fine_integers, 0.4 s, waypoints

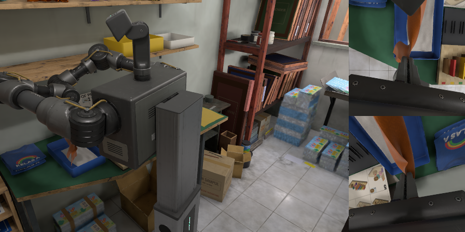R 621 -25 212, 34 -16 -93, 41 91 0, 2. L 449 53 211, 34 -15 -93, -41 -91 0, 2. Base. Camera -500 710 895, 45 -77 -46, -86 -51 2
62139,-2470,21206,5791,27001,-1183,234,44866,5267,21062,29425,-6287,5750,242,0,0,0

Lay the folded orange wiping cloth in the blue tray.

67534,-168,19101,3472,26368,-881,0,49291,4645,18919,29722,-3913,7301,0,1,0,-4
